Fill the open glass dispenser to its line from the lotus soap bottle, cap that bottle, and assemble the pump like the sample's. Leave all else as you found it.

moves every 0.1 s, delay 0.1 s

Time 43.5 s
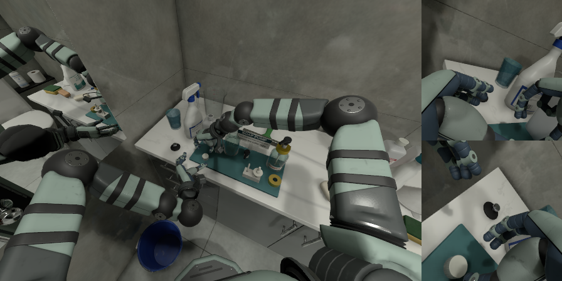C548 R495630352500600500411500545042t513512605i520567605m505567605r492534556e573552310 L486620333545526585588500453080t513507604i518414605m503414605r489414602e427572291 E488548

R500528499
R500524499
R500518499
R500512498
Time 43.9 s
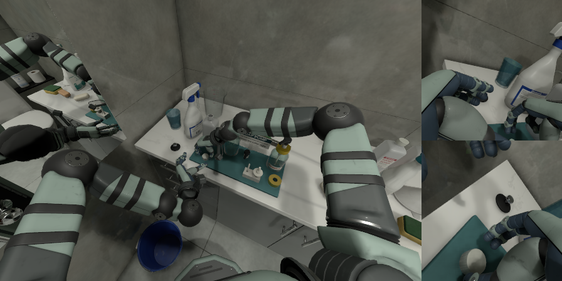C548 R495640352500600500411500545042t513512605i520567605m505567605r492534556e571558312 L486620333545526585588500453080t513507604i518414605m503414605r489414602e427572291 E488548

R500505498
hold
R499499499
hold
Rt500502500i500498500m500498500
R500500499t500505500i500495500m500495500
Rm500495500
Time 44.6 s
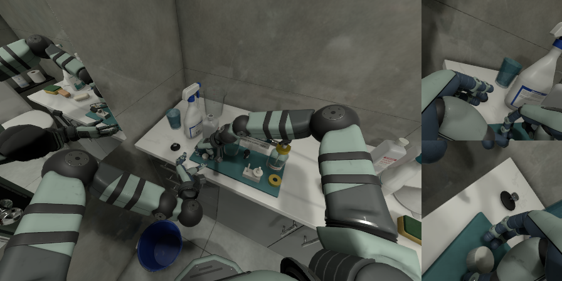C548 R495642352500600500411500545041t513513605i520566606m505566605r492534556e571559312 L486620333545526585588500453080t513507604i518414605m503414605r489414602e427572291 E488548

R500500499t500505500i500495500m500495500
R500500499t500504500i500494500m500495500
R500501499t500504500i500494500m500495500
Rt500504500i500494500m500495500
